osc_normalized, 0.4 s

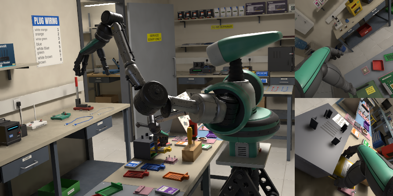R 542 -428 68, -3 0 -100, -7 -100 0, 70, tips 15 3 125, 24 89 125, 7 89 125, -10 43 56, -22 42 51. L 482 330 624, 0 0 -100, -100 1 0, 96, tips 15 12 123, 21 -106 124, 4 -106 125, -13 -107 122, -28 -104 102. Base. Camera -269 1522 763, 40 -90 -18, -92 -40 -6

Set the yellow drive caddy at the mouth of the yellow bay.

[0.064, -0.007, -0.002, -0.002, -0.017, -0.002, -0.16, 0.000, 0.000, 0.000, 0.000, 0.000, 0.000, 0.000, 0.000, 0.000, 0.000, 0.000, 0.000, 0.000, 0.000, 0.000, 0.000, 0.000, 0.000, 0.000, 0.000, 0.000, -1.00, 0.000, 0.000, 0.000, 0.000, 0.000, 0.000, 0.000, 0.000, 0.000, 0.000, 0.000, 0.000, 0.000, 0.000, 0.000, 0.000, 0.000, 0.000]
